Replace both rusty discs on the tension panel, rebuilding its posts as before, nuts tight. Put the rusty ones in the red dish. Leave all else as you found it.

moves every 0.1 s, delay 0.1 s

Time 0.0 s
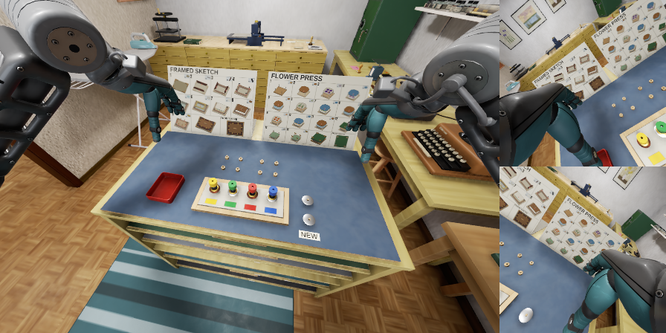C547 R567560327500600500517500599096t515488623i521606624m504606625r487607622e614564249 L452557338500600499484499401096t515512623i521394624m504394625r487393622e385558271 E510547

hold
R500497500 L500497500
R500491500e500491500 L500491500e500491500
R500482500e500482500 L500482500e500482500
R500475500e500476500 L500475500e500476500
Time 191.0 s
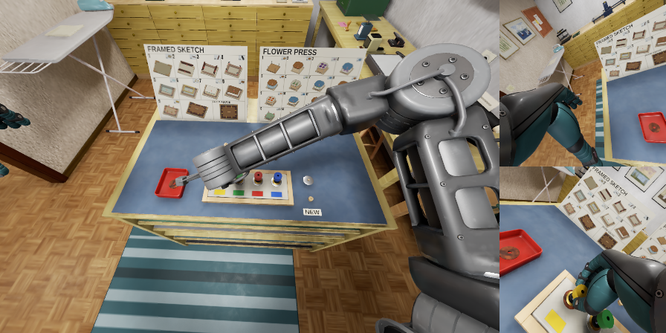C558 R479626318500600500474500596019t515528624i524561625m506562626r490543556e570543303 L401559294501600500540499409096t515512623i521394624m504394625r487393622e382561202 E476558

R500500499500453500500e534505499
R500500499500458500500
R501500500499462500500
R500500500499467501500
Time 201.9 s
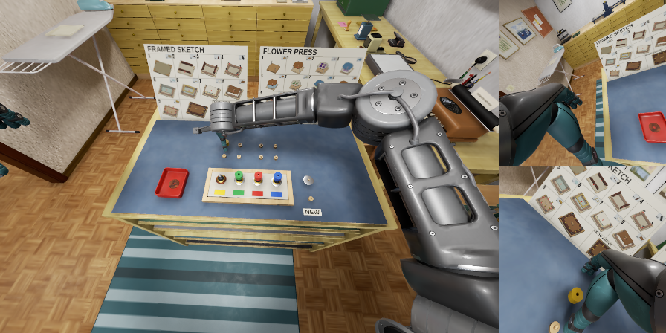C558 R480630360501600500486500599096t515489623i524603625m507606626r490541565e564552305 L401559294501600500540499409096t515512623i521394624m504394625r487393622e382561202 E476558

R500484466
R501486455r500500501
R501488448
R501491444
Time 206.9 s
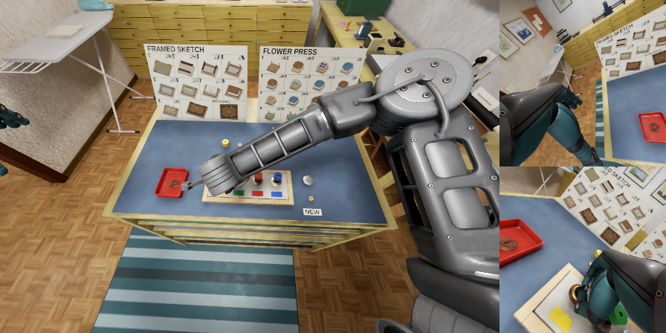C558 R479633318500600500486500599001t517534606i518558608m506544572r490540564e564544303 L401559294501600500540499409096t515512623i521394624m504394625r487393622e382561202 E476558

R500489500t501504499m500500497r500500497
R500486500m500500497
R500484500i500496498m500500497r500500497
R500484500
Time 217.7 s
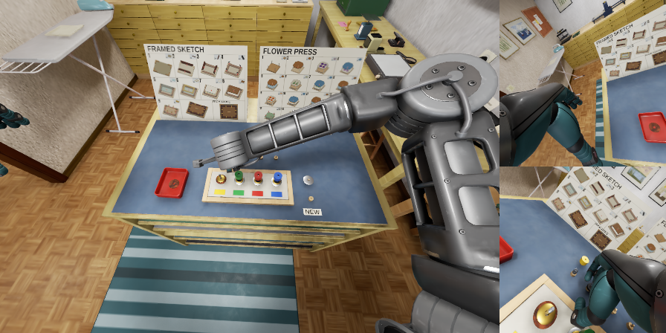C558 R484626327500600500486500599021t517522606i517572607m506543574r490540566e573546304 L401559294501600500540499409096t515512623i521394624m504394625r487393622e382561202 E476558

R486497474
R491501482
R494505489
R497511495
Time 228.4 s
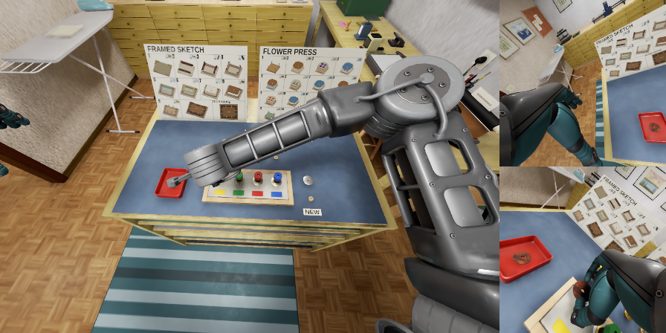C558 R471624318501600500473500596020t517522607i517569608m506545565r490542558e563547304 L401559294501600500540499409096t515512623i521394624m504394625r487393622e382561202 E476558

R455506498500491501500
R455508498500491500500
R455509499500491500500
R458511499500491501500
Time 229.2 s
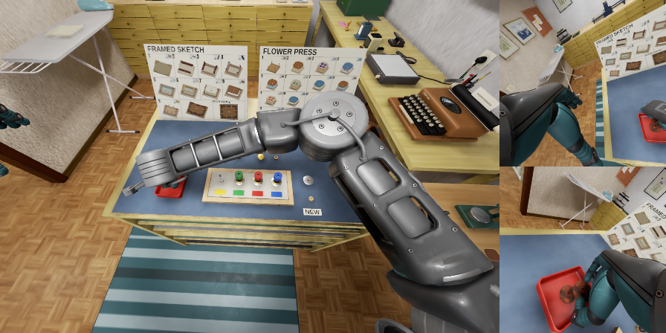C558 R436633317501600500448500585020t517522607i517569608m506545565r490542558e536559299 L401559294500600500540499409096t515512623i521394624m504394625r487393622e382561202 E476558

R497506500
hold
hold
hold
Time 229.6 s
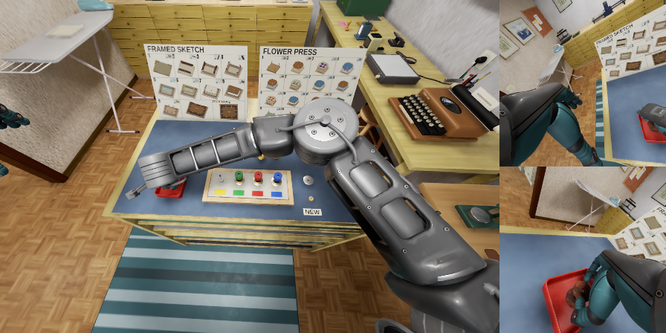C558 R435635317500600500444500583020t517522607i517569608m506545565r490542558e536561299 L401559294501600500540499409096t515512623i521394624m504394625r487393622e382561202 E476558

R501504500
R501508500
R501513500
R501514500
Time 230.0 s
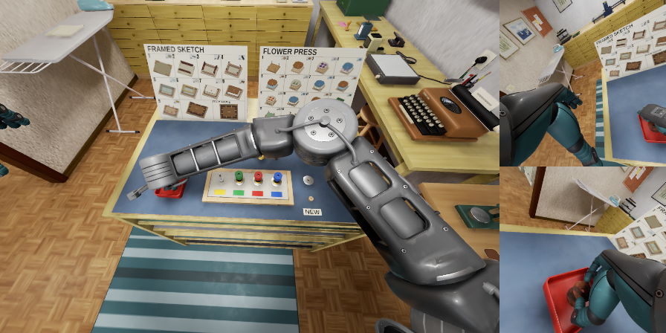C558 R435637317500600500444500583020t517522607i517569608m506545565r490542558e536561299 L401559294501600500540499409096t515512623i521394624m504394625r487393622e382561202 E476558

R500512500
R500509500
hold
hold
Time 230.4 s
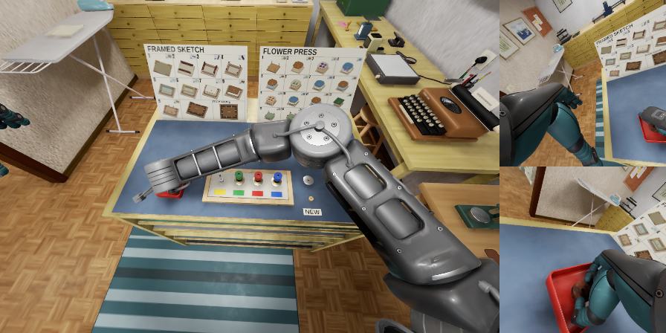C558 R435642317500600500444500583020t517522607i517569608m506545565r490542558e536564300 L401559294501600500540499409096t515512623i521394624m504394625r487393622e382561202 E476558

Rt498503498m500500499r500500499
hold
Rt499502499i501496499
Rt500501500i500498500m500500501
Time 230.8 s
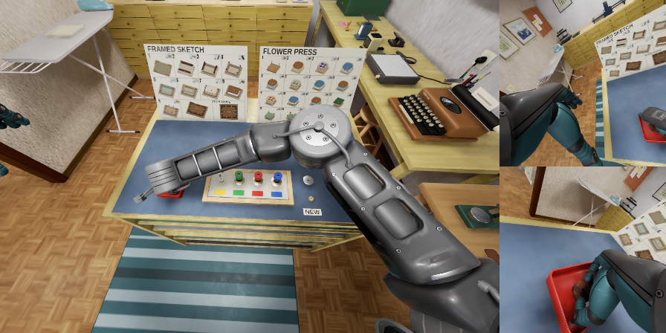C558 R435642317500600500444500583020t516523607i517570608m506545564r490542557e536564300 L401559294501600500540499409096t515512623i521394624m504394625r487393622e382561202 E476558

R500499500t501499500i500501500m500500501r500500501
R500498500t501497500i500502500
R500497500
R500492500t500499500i499502500m500499503r500499503
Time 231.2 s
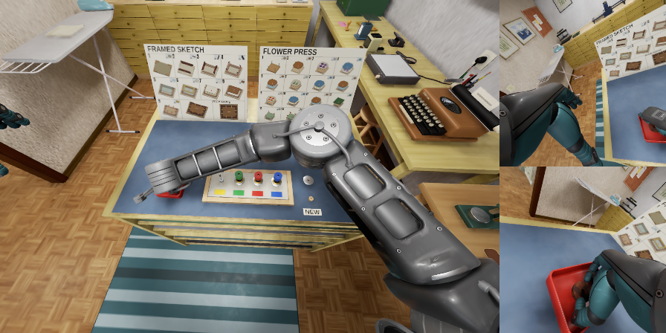C558 R435642317500600500444500583022t517521607i517571608m506545565r490542558e536564300 L401559294501600500540499409096t515512623i521394624m504394625r487393622e382561202 E476558

R500487500t500501500m500499505r500499505
R500486500m500500506r500499505
R501487500m500500505r500499505
R504484500500504499500m500500504
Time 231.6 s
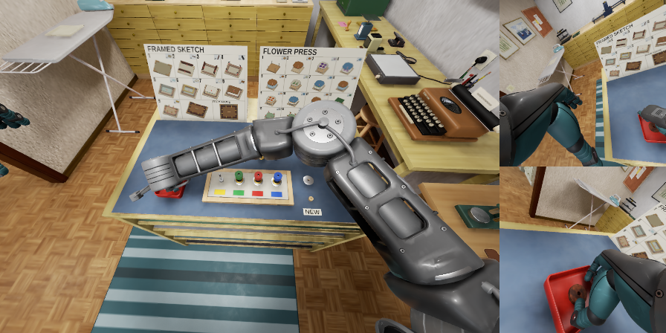C558 R435637317500600500444500583022t517521607i517572608m506544571r490541563e537561300 L401559294501600500540499409096t515512623i521394624m504394625r487393622e382561202 E476558

R509480501500509499500
R519479501500512500500
R530479501500512500500
R541481501500512500500
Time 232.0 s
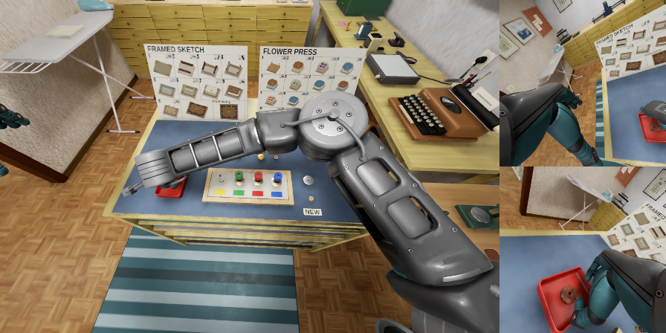C558 R441629317500600500455500589022t517521607i517572608m506544574r490540566e542555301 L401559294501600500540499409096t515512623i521394624m504394625r487393622e382561202 E476558

R547483501500512500500
R551485501500512499500
R552486501500512499500
R551488502500512499500e539484502
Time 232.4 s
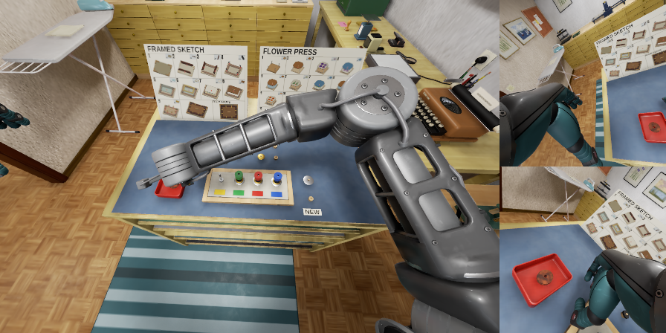C558 R460622317500600500471500596022t517521607i517572608m506544574r490540566e557548303 L401559294501600500540499409096t515512623i521394624m504394625r487393622e382561202 E476558

R551490502500512499500e540486501
R551492501499512499500e539490500
R551493501499512500500e540493499
R551495501500512500500e540495497
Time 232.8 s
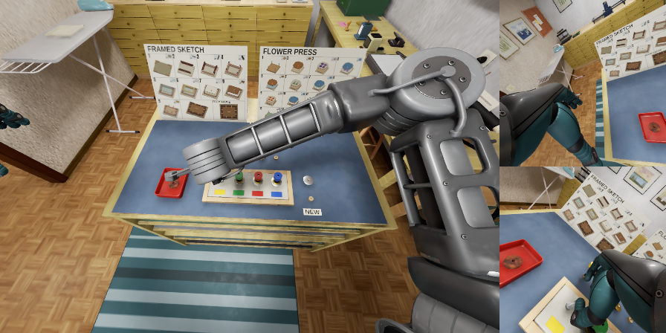C558 R479618318500600500485500599022t517521607i517572608m506544574r490540566e569544303 L401559294501600500540499409096t515512623i521394624m504394625r487393622e382561202 E476558

R551497502500512499500e540498496
R551499502500512499500e540500494
R551501501500512499500e540502493
R551503501500512499500e541505492
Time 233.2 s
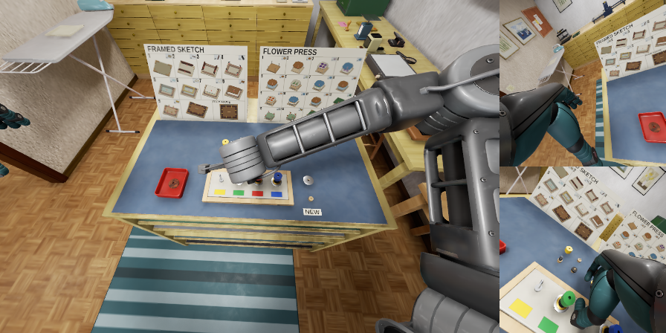C558 R502616318500600500505500600022t517521607i517572608m506544574r490540566e591543301 L401559294501600500540499409096t515512623i521394624m504394625r487393622e382561202 E476558

R550505501500512499500e541508491
R550507502500512500500e541509488
R551509501499512500500
R551511501499512499500
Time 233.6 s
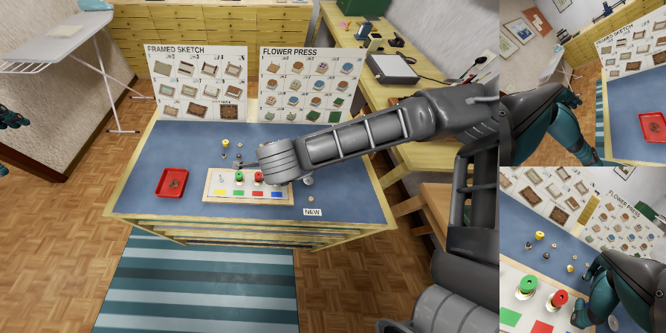C558 R523619318500600500522500598022t517521607i517572608m506544574r490540566e609547295 L401559294501600500540499409096t515512623i521394624m504394625r487393622e382561202 E476558

R551513501500512499500
R550515502500511499500
R549518501500511500500e540532476
R544520501500512500500e535531477
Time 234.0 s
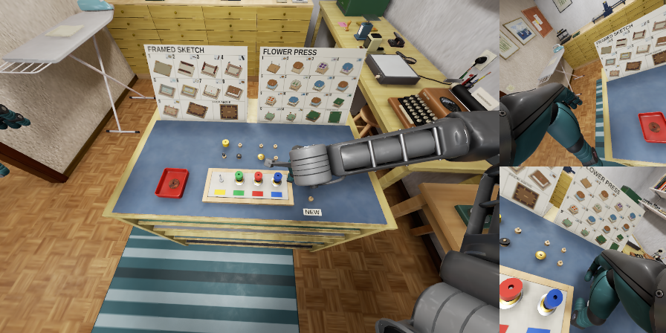C558 R545625318500600500537500593022t517521607i517572608m506544574r490540566e626558287 L401560294501600500540499409096t515512623i521394624m504394625r487393622e382561202 E476558

R537523500500512499500e524527482
R525524501500512499500e511519492
R515525501500511499500
R506516501500507500500
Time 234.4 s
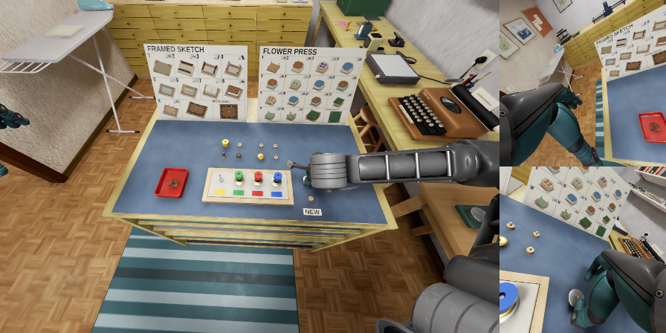C558 R557633318500600499551500586022t517521607i517572608m506544574r490540566e632566282 L401559294501600500540499409096t515512623i521394624m504394625r487393622e382561202 E476558

R502506500501503500500
hold
hold
R500502500t499497499i499504499
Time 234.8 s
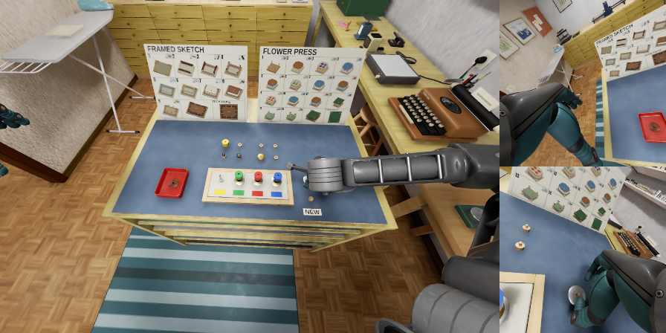C558 R559637318500600500557500582022t517521607i517572608m506544574r490540566e632567282 L401559294501600500540499409096t515512623i521394624m504394625r487393622e382561202 E476558

R500504500
R500507499499500500500i500503500
R499508500t500499500
R500508500
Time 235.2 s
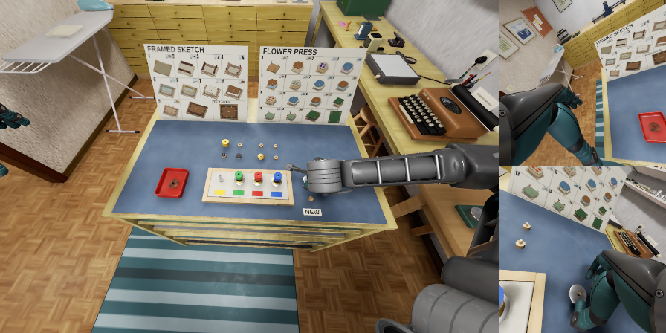C558 R559639318500600499557500582027t516518606i516576608m506544574r490540566e631567283 L401559294501600500540499409096t515512623i521394624m504394625r487393622e382561202 E476558

R500508500
R500507500
R500505500
hold
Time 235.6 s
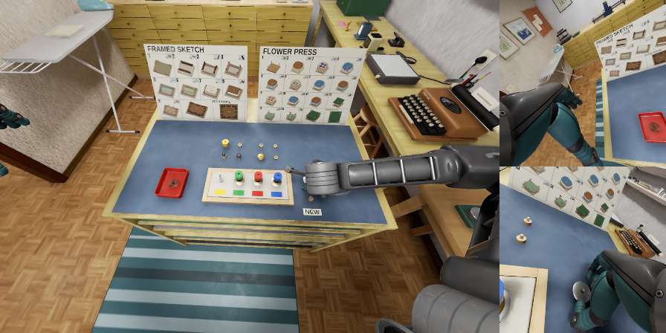C558 R559642318500600499557500582027t516518606i516576608m506544574r490540566e631568284 L401559294501600500540499409096t515512623i521394624m504394625r487393622e382561202 E476558

R500501500
hold
hold
Rt500504500i500495500
hold
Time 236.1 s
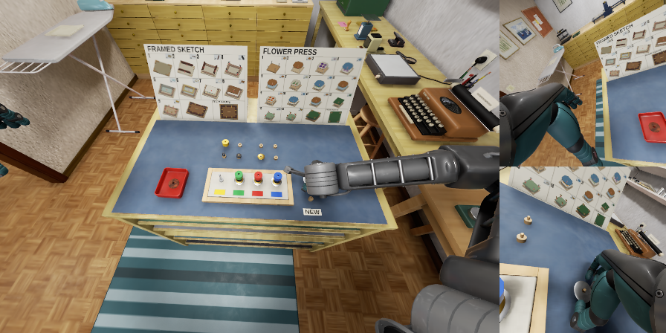C558 R559642318500600499557500582027t516518606i516576608m506544574r490540566e631568284 L401559294501600500540499409096t515512623i521394624m504394625r487393622e382561202 E476558

Rt501504500i501495500
Ri501495500
Ri501495500
Rt500498500i500499499
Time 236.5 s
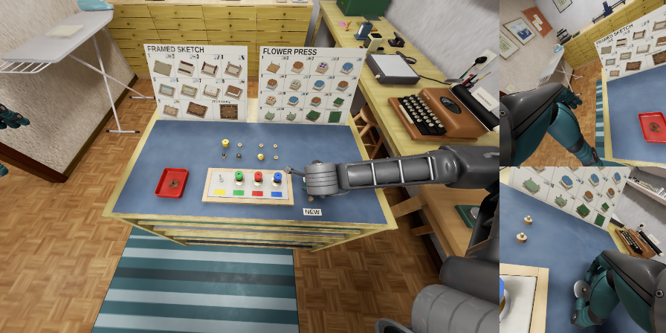C558 R559642318500600499557500582020t517521607i517570608m506544574r490540566e631568284 L401559294501600500540499409096t515512623i521394624m504394625r487393622e382561202 E476558

Rt499502499i500498498m500500498r500500498
Ri500498498m500500497r500500497
Rt500504499i500495499m500500497
R500497500t501502499i501495499m500500497r500500497
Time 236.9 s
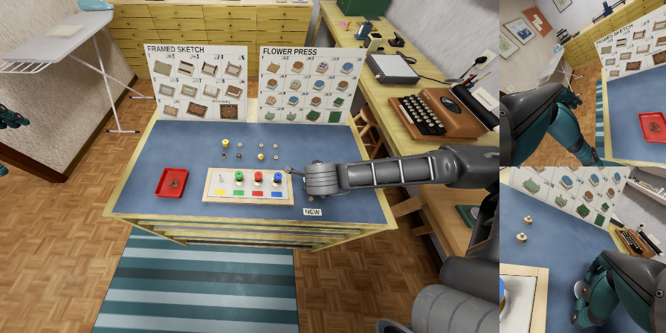C558 R559642318500600499557500582020t516522606i517570607m506544571r490540563e631568284 L401559294501600500540499409096t515512623i521394624m504394625r487393622e382561202 E476558

R500494500t500501500i500496500m500500497r500500497
R500489500t500501499m500500497r500501498
R499485500500499500500t499501499
R496481500500496500500
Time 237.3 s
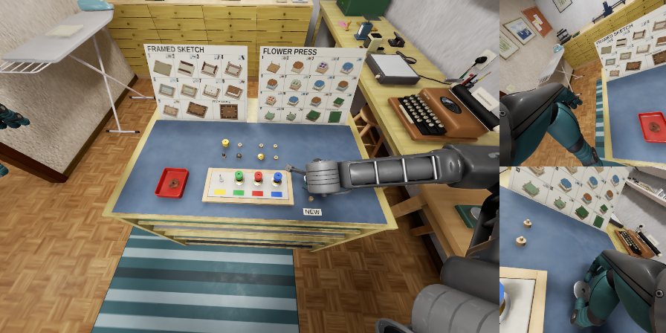C558 R559638318500600499556500583020t517522607i517569608m506544568r490541560e632567283 L401559294501600500540499409096t515512623i521394624m504394625r487393622e382561202 E476558

R491478500500492500500
R481478500500490500500
R470480500500490500500
R459482500500490500500
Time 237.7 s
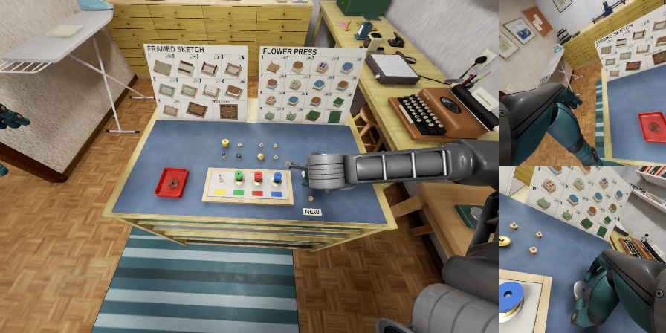C558 R552630318500600499545500589020t517522607i517569608m506544567r490541560e629564285 L401559294501600500540499409096t515512623i521394624m504394625r487393622e382561202 E476558

R453484500500490500500
R451488499500489500500
R450490499500489500500
R450492499500490501500
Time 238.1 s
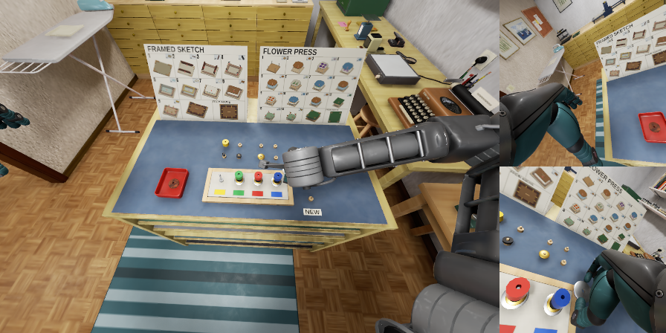C558 R532624318501600500531500595020t517522607i517569608m506544567r490541560e613557296 L401559294500600500540499409096t515512623i521394624m504394625r487393622e382561202 E476558

R450493499500490501500
R451496499500490501500e458488514
R451498499500489500500e457491512
R451499499500489500500e458494510
